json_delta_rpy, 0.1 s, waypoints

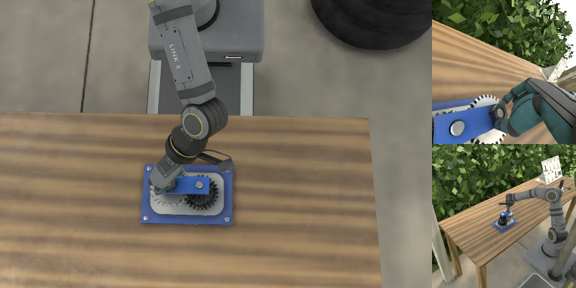R 530 -17 134, 1 0 -100, 62 -78 1, 9, tips 4 24 103, 15 55 106, 5 36 54. Base. Camera 708 86 1035, -28 -1 -96, -3 100 0

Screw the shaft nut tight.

{"arm": {"position": {"x": -2.5, "y": -2.0, "z": -0.7}, "rotation": {"roll": -0.1, "pitch": 0.4, "yaw": -26.8}, "grip": 0.00, "thumb": {"thumb_x": 16.3, "thumb_y": 34.0, "thumb_z": -16.1}, "index": {"index_x": 4.7, "index_y": -34.7, "index_z": -19.5}, "middle": {"middle_x": 0.0, "middle_y": 0.0, "middle_z": 0.6}}, "base": {"forward": -0.1, "left": 0.0, "turn_left": 0.0}}
